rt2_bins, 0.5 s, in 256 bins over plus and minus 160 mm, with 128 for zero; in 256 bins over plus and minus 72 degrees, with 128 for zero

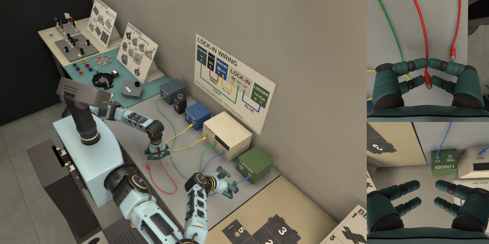R 475 -331 195, 81 -12 -57, 14 99 0, 24, tips 19 -20 109, 19 20 109, -19 19 109, -19 -20 109. L 346 61 52, 0 -1 -100, -95 31 0, 0, tips 19 6 109, 19 -8 109, -19 -13 108, -19 12 108. Base. Camera -59 -693 1194, 42 55 -72, 80 -60 0

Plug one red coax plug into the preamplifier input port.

0 128 128 128 128 128 128 200 128 128 128 128 128 128 128 128 128 128 128 128 208 183 128 129 128 60 255 128 128 128 128 128 128 128 128 128 128 128 128 128 128 128
